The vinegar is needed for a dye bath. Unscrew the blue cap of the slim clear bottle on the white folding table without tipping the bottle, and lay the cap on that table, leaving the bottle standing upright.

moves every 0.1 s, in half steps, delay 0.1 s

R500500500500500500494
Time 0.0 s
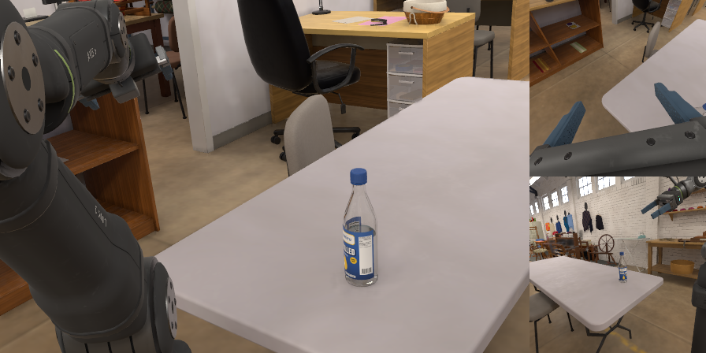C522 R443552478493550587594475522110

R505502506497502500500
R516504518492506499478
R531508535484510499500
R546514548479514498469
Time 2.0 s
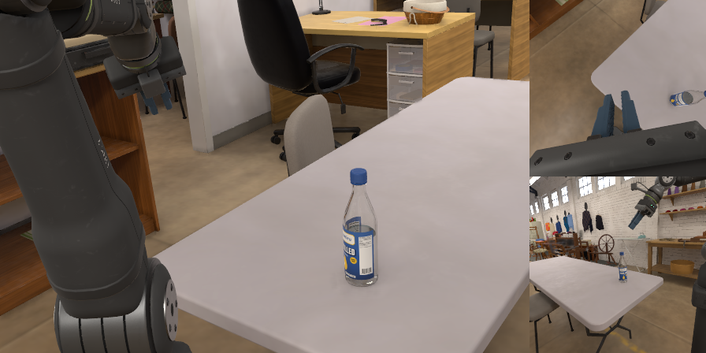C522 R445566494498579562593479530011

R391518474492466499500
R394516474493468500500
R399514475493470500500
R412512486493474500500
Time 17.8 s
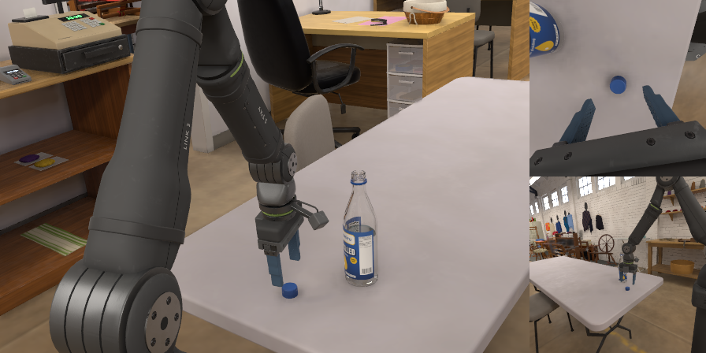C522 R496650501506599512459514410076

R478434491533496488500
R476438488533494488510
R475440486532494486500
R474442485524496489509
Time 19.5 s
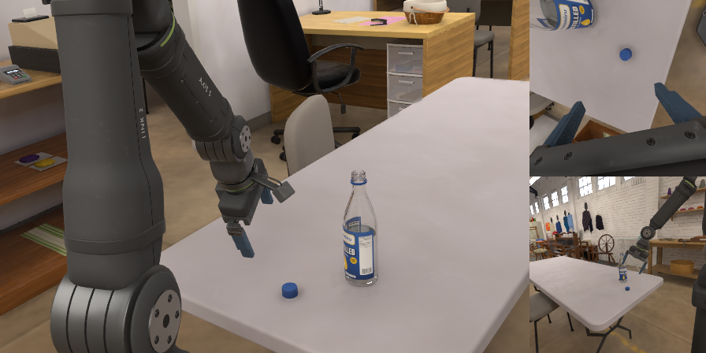C522 R486626495515590542468544416110

done
